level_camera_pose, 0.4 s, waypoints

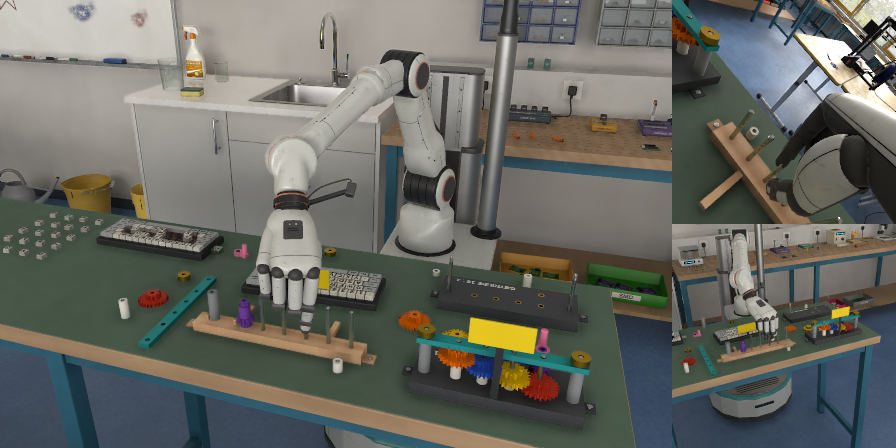R -59 597 904, -1 100 -6, 6 -6 -100, 5, tips 21 47 177, 22 86 179, 9 61 105, -14 57 93, -30 56 84. Base. Camera 1513, 0 41 91, 100 0 0
R485649476499600494506494400005t500500500i500500500m500500500r500500500l500500500 B500500500

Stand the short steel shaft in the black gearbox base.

R486649476500600495506495400000t500508499i501490499l500500499
